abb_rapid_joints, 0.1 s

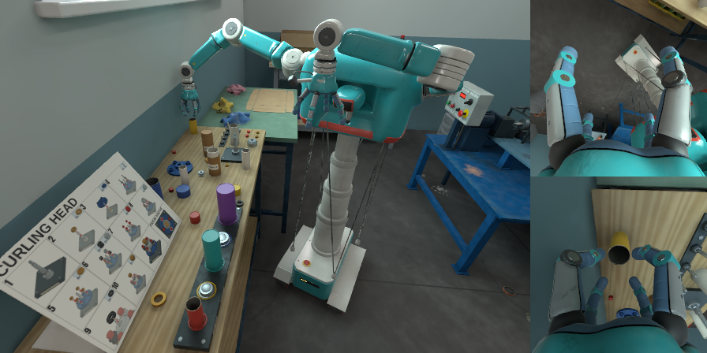R joints 45 114 -104 71 -39 50 54, 155 -790 119, 3 -2 -100, 33 94 -1, 51, tips 0 -33 123, 33 0 123, 0 32 123, -33 0 123. L joints 106 23 -66 78 -75 101 -10, 417 -22 356, 0 0 -100, 0 -100 0, 126, tips 0 73 123, 73 0 123, 0 -73 123, -73 0 123. Torso joints 527. Base. Camera 1156 212 663, -72 -40 -57, -49 87 2
T_ROB_R: MoveAbsJ [44.9,113.9,-103.8,71.4,-38.7,49.5,54.4], vmax, fine, tool0;
T_ROB_R: g_MoveTo 51.3;
T_ROB_R: Set_thumb [0.0,-32.6,122.8];
T_ROB_R: Set_index [32.9,0.0,123.3];
T_ROB_R: Set_middle [0.0,32.1,123.3];
T_ROB_R: Set_ring [-32.8,0.0,123.1];
T_ROB_L: MoveAbsJ [105.7,22.7,-66.0,78.3,-75.4,100.5,-10.0], vmax, fine, tool0;
T_ROB_L: g_MoveTo 126.1;
T_ROB_L: Set_thumb [0.0,72.7,123.1];
T_ROB_L: Set_index [72.8,0.0,123.1];
T_ROB_L: Set_middle [0.0,-72.8,123.1];
T_ROB_L: Set_ring [-72.8,0.0,123.1];
Set_torso [527.3];
Set_base [0.0,0.0,0.0];

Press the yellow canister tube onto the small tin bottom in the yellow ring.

T_ROB_R: MoveAbsJ [44.9,114.0,-103.8,71.4,-38.8,49.5,54.4], vmax, fine, tool0;
T_ROB_R: g_MoveTo 51.9;
T_ROB_R: Set_thumb [0.0,-32.8,122.9];
T_ROB_R: Set_index [32.4,0.0,123.6];
T_ROB_R: Set_middle [0.0,32.5,123.4];
T_ROB_R: Set_ring [-33.2,0.0,123.5];
Set_base [-0.3,0.0,0.0];
